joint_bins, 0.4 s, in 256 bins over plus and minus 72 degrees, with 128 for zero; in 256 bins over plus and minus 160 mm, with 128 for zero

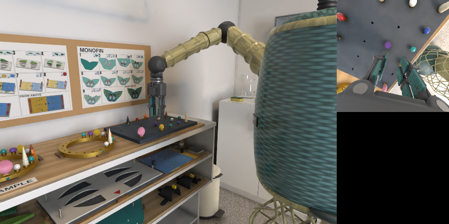R joints 146 58 28 124 107 66 154, 592 -344 930, 1 1 -100, -96 29 -1, 33. Torso joints 567. Base. Camera 332 661 1162, 19 -96 -21, -98 -20 0

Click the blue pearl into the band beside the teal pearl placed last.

148 152 114 140 117 144 120 76 126 128 128 128
